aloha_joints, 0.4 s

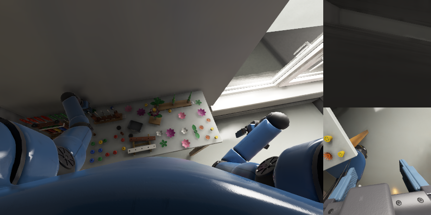R joints 47 3 111 0 -114 -47, 328 -479 137, 0 0 -100, 0 -100 0, 94. L joints 42 30 49 4 -73 -29, 497 570 17, 13 3 -99, 24 -97 0, 27. Torso joints 765. Base. Head 3 62. Camera 95 3 869, 47 2 -88, 5 -100 0
[0.731, 0.530, 0.859, 0.067, -1.271, -0.508, 0.29, 0.817, 0.054, 1.934, 0.000, -1.988, -0.817, 1.00, 0.765, 0.000, 0.000, 0.000, 0.050, 1.077]

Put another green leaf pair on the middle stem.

[0.731, 0.530, 0.859, 0.067, -1.271, -0.508, 0.20, 0.817, 0.054, 1.934, 0.000, -1.988, -0.817, 1.00, 0.765, 0.000, 0.000, 0.000, 0.048, 1.077]
